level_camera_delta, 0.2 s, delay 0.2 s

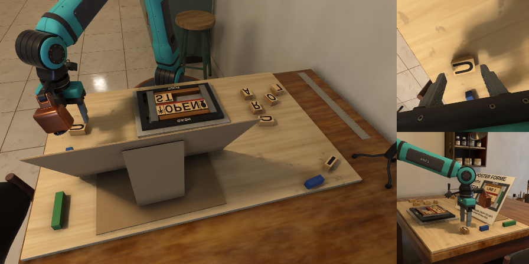R -365 521 557, 0 100 0, 99 0 11, 64. Camera 593, 2 71 70, 100 -3 0

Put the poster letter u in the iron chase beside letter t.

R500509501
